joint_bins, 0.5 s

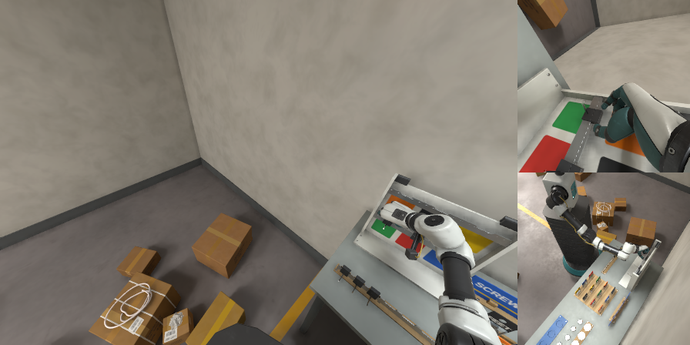R joints 45 16 43 -127 48 67, 715 -248 168, 64 -26 -72, 37 93 0, 21, tips 15 22 124, 15 72 125, 7 45 64, -10 43 56, -22 42 51. Torso joints 439. Base. Camera 73 34 750, 72 35 -60, 43 -90 0

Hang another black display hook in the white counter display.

69 140 221 120 144 172 59 128 128 128 128 128 128 127 127 136 128 126 135 128 127 133 128 128 128 128
